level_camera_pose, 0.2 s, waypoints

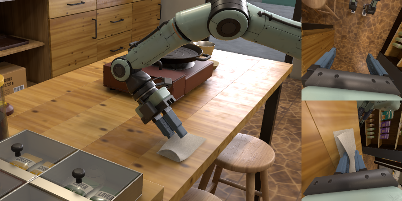R 93 473 892, 64 67 -38, 57 -74 -35, 22. L 366 289 504, 0 100 0, 86 0 -51, 94. Camera 1250, 2 39 92, 100 -5 0
R523618473564567462557426465022 L591572376500600500586500449094

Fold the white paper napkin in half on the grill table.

R523616473563568462558427465030
